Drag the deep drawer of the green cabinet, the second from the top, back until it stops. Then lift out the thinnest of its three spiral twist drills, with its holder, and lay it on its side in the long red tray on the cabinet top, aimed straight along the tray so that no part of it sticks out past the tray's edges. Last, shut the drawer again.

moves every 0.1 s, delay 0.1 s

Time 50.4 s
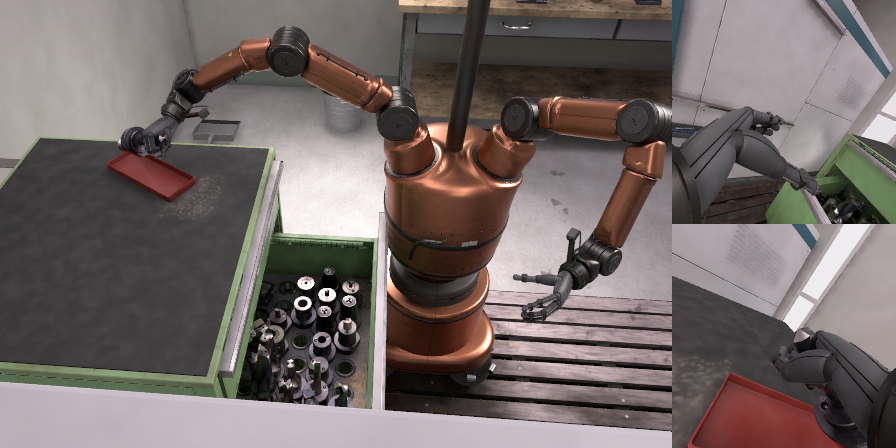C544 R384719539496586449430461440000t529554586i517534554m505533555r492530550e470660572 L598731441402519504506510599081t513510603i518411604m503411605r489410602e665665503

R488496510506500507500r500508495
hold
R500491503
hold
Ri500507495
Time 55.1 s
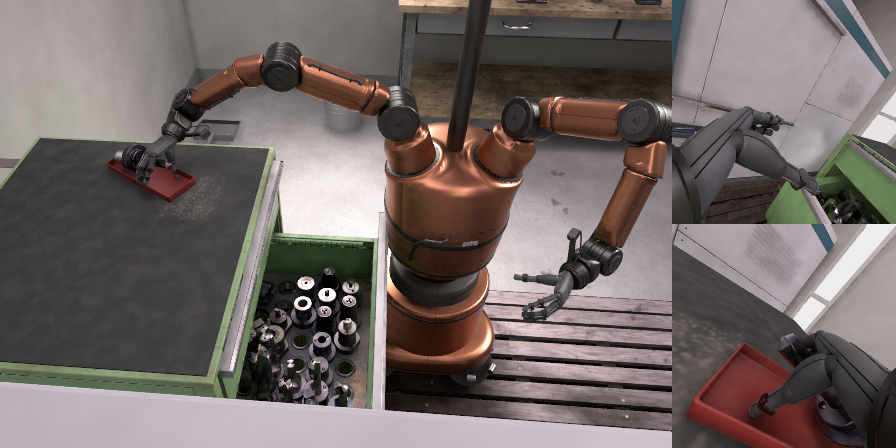C544 R382734539494588454438460432081t513490603i518589604m503590605r490590602e465669571 L599731441402519504506510599081t513510603i518411604m503411605r489410602e665665503

hold
hold
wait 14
Rt500499499
hold
hold
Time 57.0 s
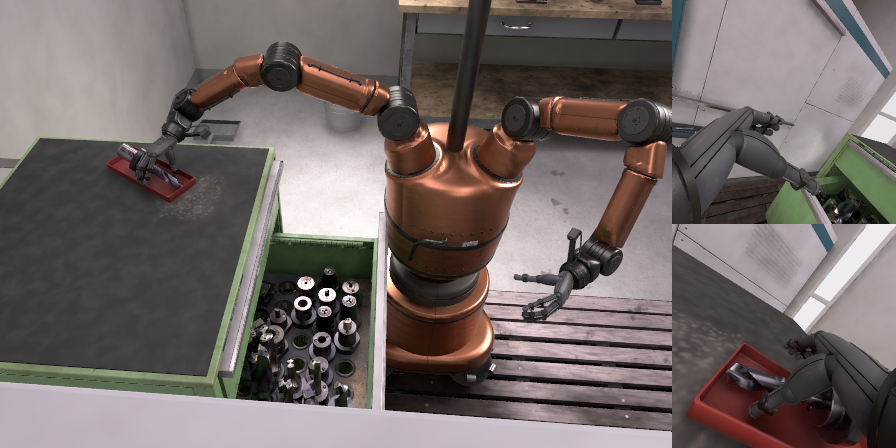C544 R382734539494588454438460432081t513489603i518589604m503590605r490590602e465669571 L599731441402519504506510599081t513510603i518411604m503411605r489410602e665665503

hold
Rt500501500
Rt501502501
hold
Rt500500501
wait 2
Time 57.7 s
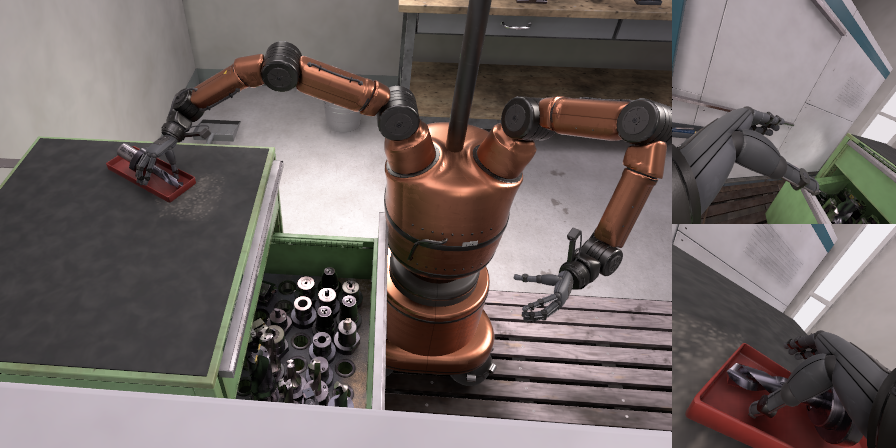C544 R382734539494588454438460432081t513490603i518589604m503590605r490590602e465669571 L599731441402519504506510599081t513510603i518411604m503411605r489410602e665665503

hold
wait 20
R502493503t500509501i500492501m500495500r500495500
R505484504
R508472505i500493501m500495500
R512462504t500505500i500495500m500495500r500496500
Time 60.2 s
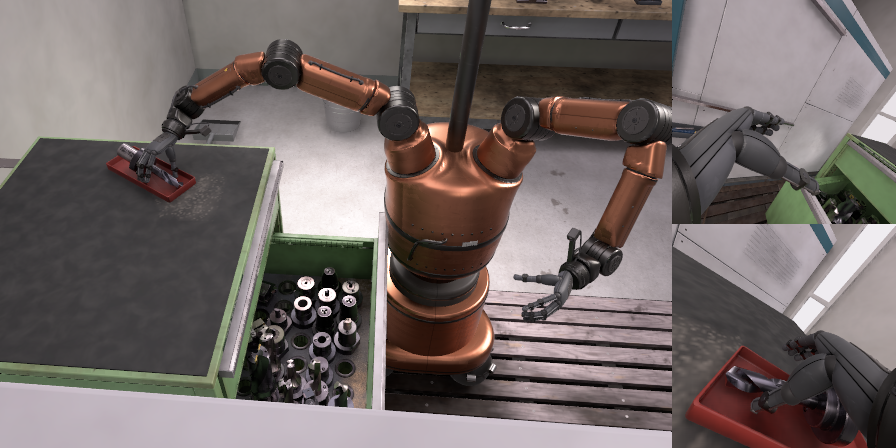C544 R383730539494588454438460432073t513498604i517582605m503585605r490585603e468664572 L598731441402519504506510599081t513510603i518411604m503411605r489410602e665665503

R516457502499499500500t499505500i500495500m500495500r500496500
R519457497498499500500t499506500m500495500r500496500e520469502
R518467484495497500500t500506500i500496500m500495500r500496500
R515480471491495500500t500505500i500495500m500495500r500496500
R512491458488494500500t500505500i500495500m500495500r500496500
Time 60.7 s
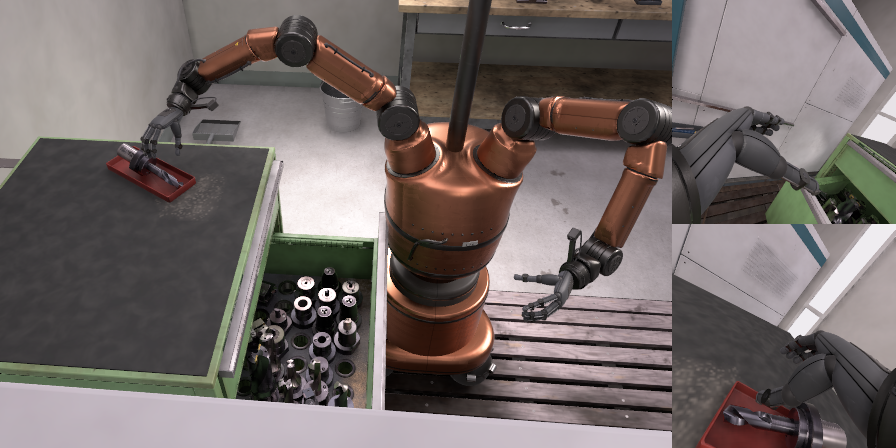C544 R392710535495586449440456433059t513505604i517575605m504578605r490580602e476652571 L599731441402519504506510599081t513510603i518411604m503411605r489410602e665665503

R510497451486494500500t500505500i500495500m500495500r500496500
R511499448485493500500t500504500i500495500m500495500r500496500
R512498449485494501500t500504500i500495500m500495500r500496500
R514498449486495500500t500504500i500495500m500495500r500496500
R516497450486496500500i500495500m500495500r500496500
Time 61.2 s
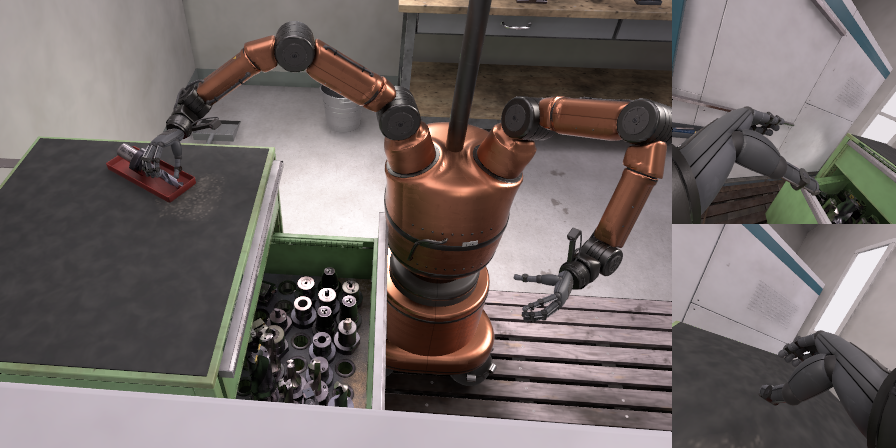C544 R399708507502570428448440440045t512511604i517567605m504570605r490574602e474655566 L599731441402519504506510599081t513510603i518411604m503411605r489410602e665665503

R517496450485496499500t500503500i500495500m500495500r500495500
R518495451485497499500t500503500i500495500m500495500r500495500
R520492452485498499500t500504500i500495500m500495500r500495500
R523488454486499498500i500495500m500495500r500495500
R525485455486500498500t500504500i500495500m500495500r500495500
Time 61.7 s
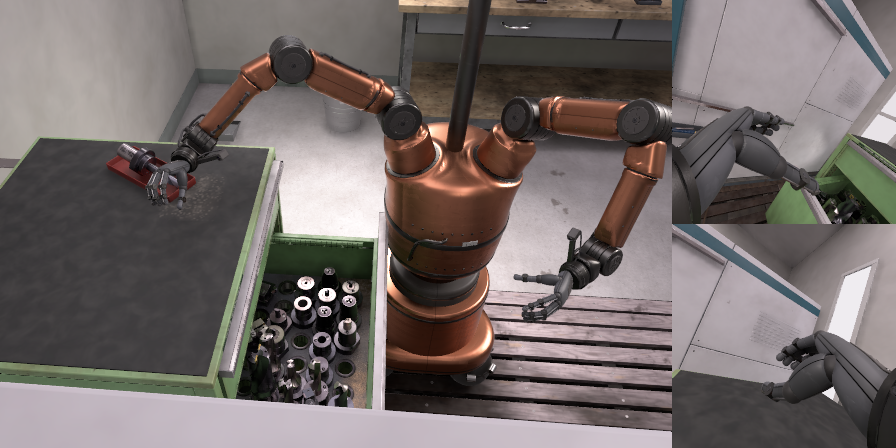C544 R409705479508548412449426455033t512516604i517560605m504563605r490567602e472659558 L599731441402519504506510599081t513510603i518411604m503411605r489410602e665665503

R525484456487500497500t500504500i500495500m500495500r500495500
R526483457488501497500t500504500i500495500m500495500r500494500
R528483458488503496500t500504500i500494500m500495500r500494500e502502486
R532485459489504495500t500504500i500494500m500495500r500494500
R533488461490505495500t500504500i500494500m500495500r500494500
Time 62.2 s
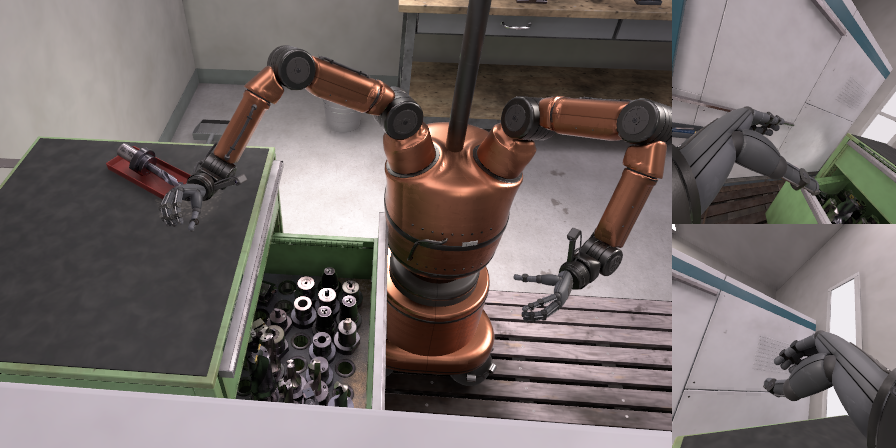C544 R424696455508526404443422475020t513521605i517552606m504555605r490558603e473659550 L599731441402519504506510599081t513510603i518411604m503411605r489410602e665665503

R534497463492505495500t500504500i500494500m500495500r500494500
R535508466494506494500t500505500i500494500m500495500r500494500
R536519470495506494500t500505500i500494500m500495500r500494500
R535527473496507494500t500505500m500495500r500494500
R533534477498506495500t500505500m500495500r500494499
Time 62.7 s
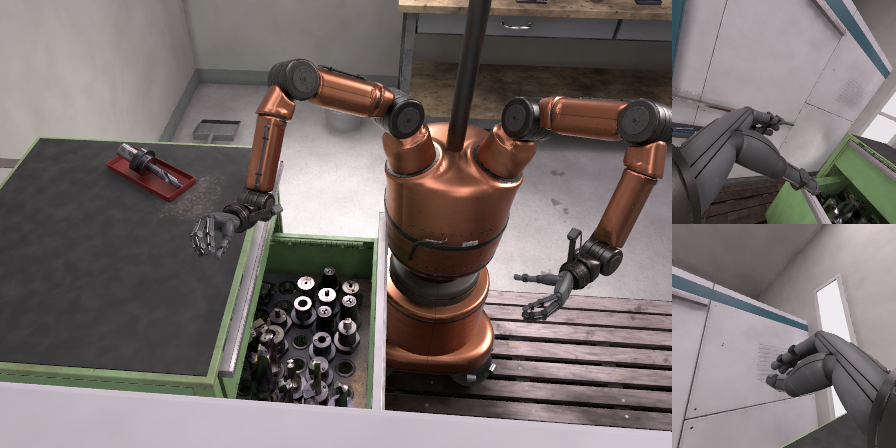C544 R443700436499513401433426491005t513528605i517544606m504548605r490549603e474666538 L599731441402519504506510599081t513510603i518411604m503411605r489410602e665665503

R531539481499506496500t500505500m500495500r500494499
R528543486500505496500t500505500
R526546489502505496500t500506500
R525547491502504496500t500506498i500498499m500498499
R526547491502504496500i500498499
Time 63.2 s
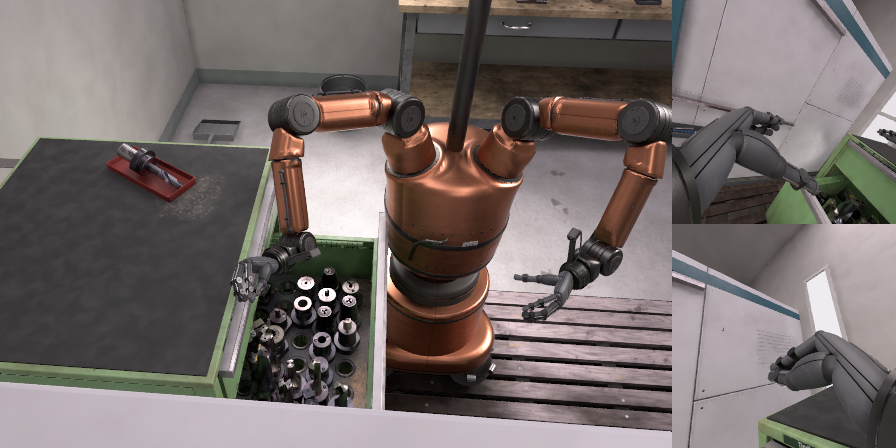C544 R459723427490514402427432497000t512533605i517541605m504542605r490542602e475683524 L599731441402519504506510599081t513510603i518411604m503411605r489410602e665665503

R528544491503505497500i500499500
R532541492504505497500t501506498i500499499
R537535494506506496500m500499500
R543531496508506495500
R546529498510506496500
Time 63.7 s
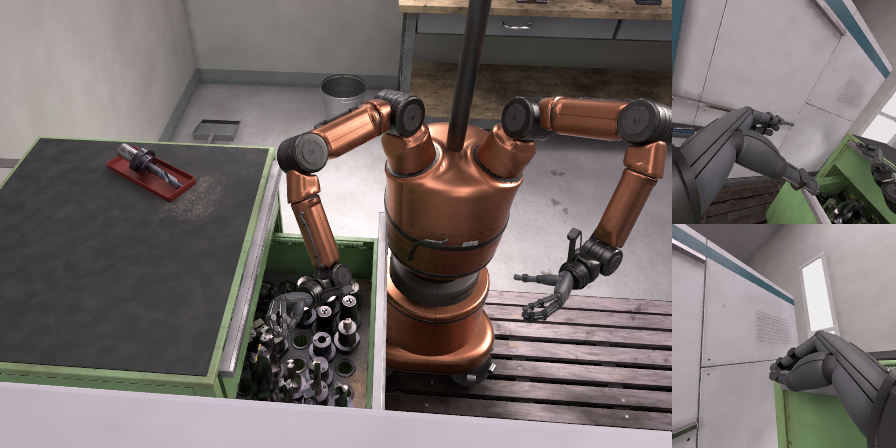C544 R476746422482523404422437500000t512533604i517540605m504541605r490542602e482698512 L599731441402519504506510599081t513510603i518411604m503411605r489410602e665665503

R547528501511506497500e519519481
R547526504512506497500e518519484
R547526508513505498500t501505499e520518484
R546526511513504499500e524515483
R545525513513504499500i501500500e525516484
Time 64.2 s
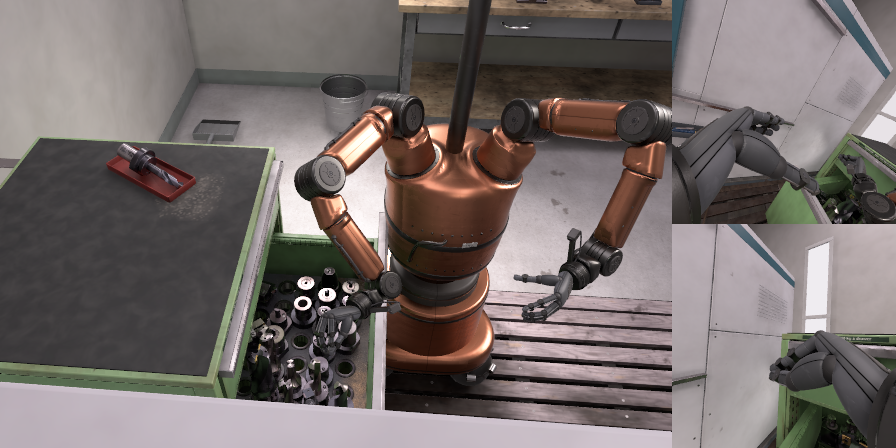C544 R501762425474544414419441494000t512533605i517540605m504541605r490542602e493707503 L599731441402519504506510599081t513510603i518411604m503411605r489410602e664665503

R544525517515504500500t501505498
R544525521516503500500t501504498i500501500
R543522523516502501500i500501500
R542521525516502502500
R541520528517501503500t501505499i500500499
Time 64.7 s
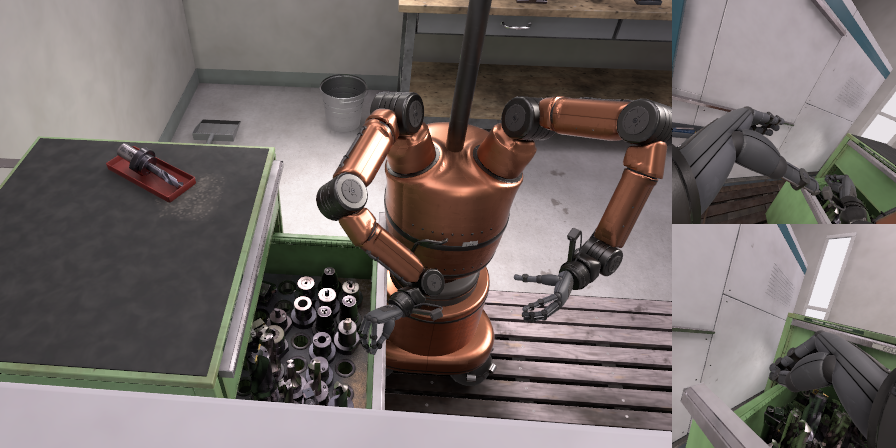C544 R525777436469566432419444482000t512533604i518540605m504541605r490542602e507715496 L599731441402519504506510599081t513510603i518411604m503411605r489410602e665665503

R540519531518501503500e530506489
R538518535518500504500e539497486
R536517536518500505500e541493487
R529519532516500504500i500501500e540495490
R521523527513500503500t500504498e535500494
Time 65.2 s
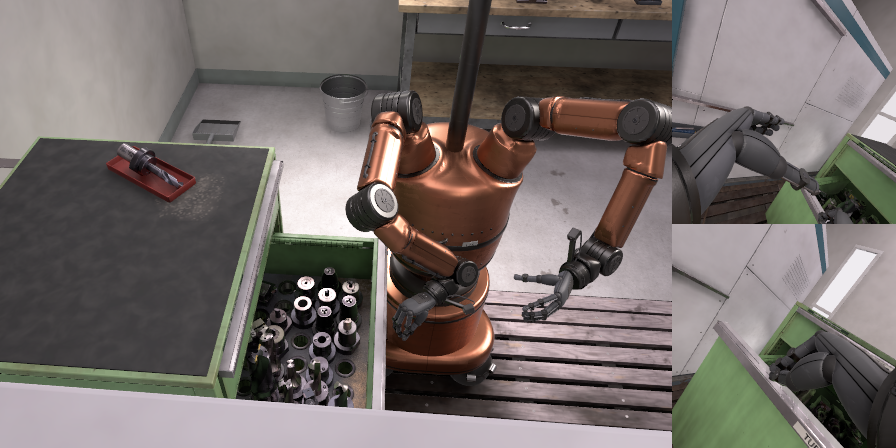C544 R545788454462582456424446465000t512533605i518540605m504541605r490542602e526715491 L599731441402519504506510599081t513510603i518411604m503411605r489410602e665665503

R507528518509500502500e528504497
R495531510504500501500e521506499
R487526505e513506500
R484517502e506501500
R487508502e504496499
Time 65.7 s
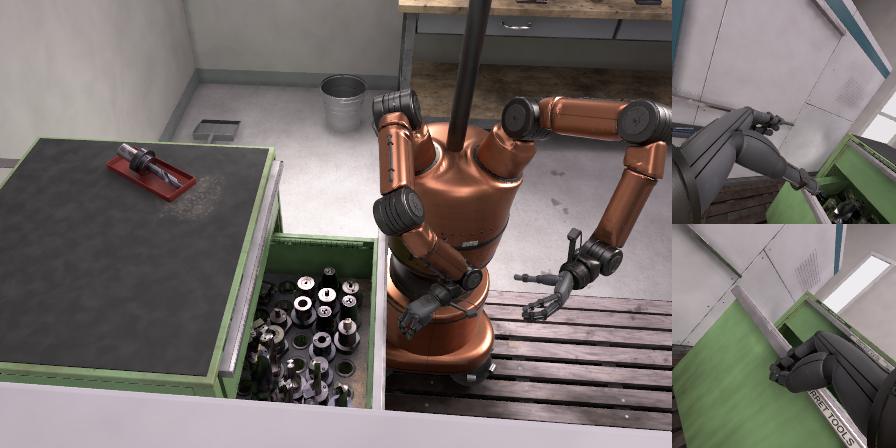C544 R544803462460585465425448459000t511533604i518540605m504541605r490542602e536717490 L599731441402519504506510599081t513510603i518411604m503411605r489410602e665665503

R491502502e502496499
R495498501e502495499
Re499499500
hold
hold
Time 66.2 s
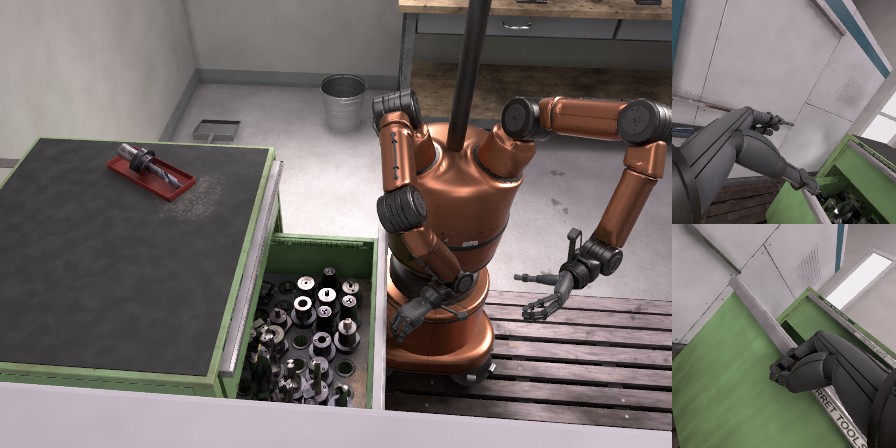C544 R541804462460585465425448459000t511533604i518540605m504541605r490542602e537715490 L599731441402519504506510599081t513510603i518411604m503411605r489410602e665665503

R496499501e503496499
R493499502e502495499
R492498501e502494499
R493499501e503494499
R494499502
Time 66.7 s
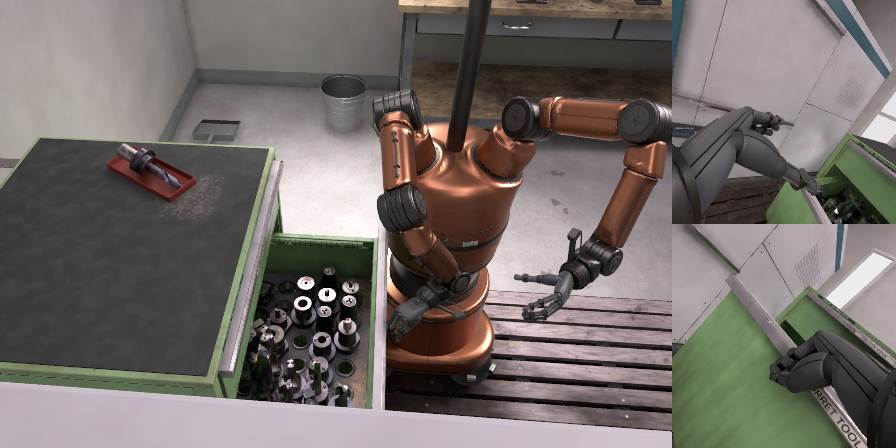C544 R538804462460585465425448459000t511533604i518540605m504541605r490541601e538713489 L599731441402519504506510599081t513510603i518411604m503411605r489410602e665665503

R494499502r499502501
R493500502
R491500502
R489500503
R487501503
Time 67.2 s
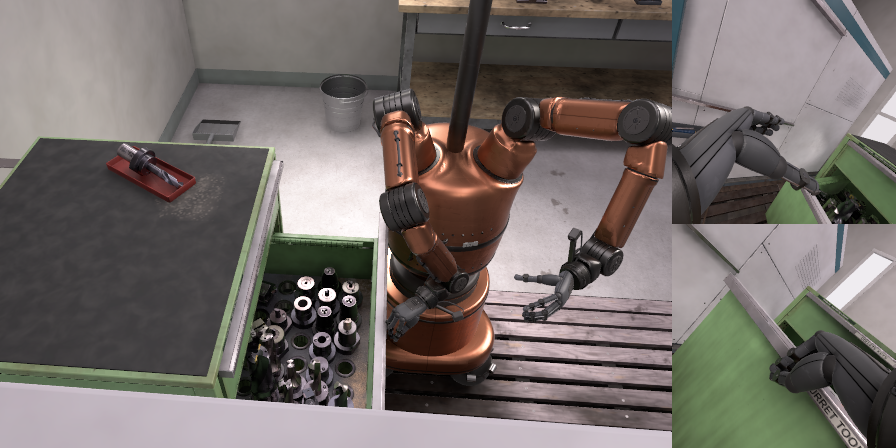C544 R537804462460585465426448459000t511533604i518540605m504541605r491535599e538712489 L599731441402519504506510599081t513510603i518411604m503411605r489410602e665665503

R485501504
R483502504
R481502505
R478502505500500499500
R476503506
